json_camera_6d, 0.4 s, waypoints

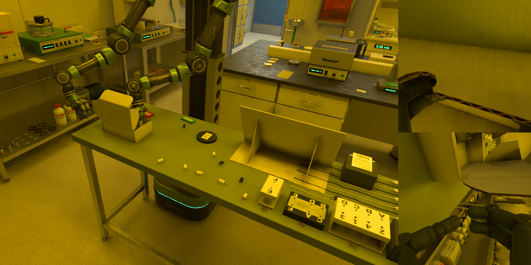R -568 -83 1370, 70 67 -26, 35 -64 -69, 10, tips 0 -14 129, 12 12 130, -12 13 130. L -367 -13 1435, -41 81 42, 79 55 -28, 29, tips 0 21 125, 12 -25 131, -12 -25 131. Base. Camera 1608, 4 -85 -52
{"right": {"position": [-0.568, -0.083, 1.370], "rotation": [0.624, -0.385, 0.680, 0.353, -0.637, -0.685], "gripper": 0.010, "thumb": [0.000, -0.014, 0.129], "index": [0.012, 0.012, 0.130], "middle": [-0.012, 0.013, 0.130]}, "left": {"position": [-0.367, -0.013, 1.435], "rotation": [0.459, -0.214, 0.862, 0.786, 0.550, -0.282], "gripper": 0.029, "thumb": [0.000, 0.021, 0.125], "index": [0.012, -0.025, 0.131], "middle": [-0.012, -0.025, 0.131]}, "base": [0.000, 0.000, 0.000]}

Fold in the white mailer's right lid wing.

{"right": {"position": [-0.569, -0.082, 1.371], "rotation": [0.626, -0.385, 0.678, 0.354, -0.634, -0.687], "gripper": 0.009, "thumb": [0.000, -0.014, 0.130], "index": [0.012, 0.013, 0.130], "middle": [-0.012, 0.013, 0.131]}, "left": {"position": [-0.366, -0.005, 1.446], "rotation": [0.462, -0.225, 0.858, 0.785, 0.555, -0.277], "gripper": 0.038, "thumb": [0.000, 0.031, 0.133], "index": [0.012, -0.025, 0.131], "middle": [-0.012, -0.025, 0.131]}, "base": [0.000, 0.000, 0.000]}
